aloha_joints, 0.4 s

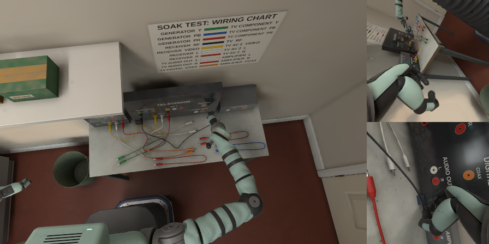R joints 26 79 -28 94 65 -47 13, 542 -488 57, 15 -38 -91, 92 38 -1, 2, tips 14 28 90, 15 49 91, 5 37 54. L joints 27 128 -61 129 11 23 20, 346 400 125, 39 12 -91, -30 95 0, 8, tips 15 -24 91, 15 -54 92, 6 -36 62. Torso joints 200. Base. Camera 228 -286 1218, 28 -3 -96, -12 -99 0
[0.464, 2.229, -1.064, 2.250, 0.194, 0.396, 0.352, 0.11, 0.015, -0.024, 0.091, 0.015, -0.054, 0.092, 0.006, -0.036, 0.062, 0.456, 1.376, -0.488, 1.649, 1.143, -0.818, 0.219, 0.03, 0.014, 0.028, 0.090, 0.015, 0.049, 0.091, 0.005, 0.037, 0.054, 0.200, 0.000, 0.000, 0.000]

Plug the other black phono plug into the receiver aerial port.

[0.462, 2.228, -1.062, 2.250, 0.193, 0.395, 0.354, 0.11, 0.015, -0.025, 0.091, 0.015, -0.053, 0.092, 0.006, -0.036, 0.062, 0.547, 1.422, -0.512, 1.808, 1.305, -0.879, 0.089, 0.00, 0.016, 0.034, 0.087, 0.016, 0.043, 0.089, 0.005, 0.037, 0.053, 0.200, 0.000, 0.000, 0.000]
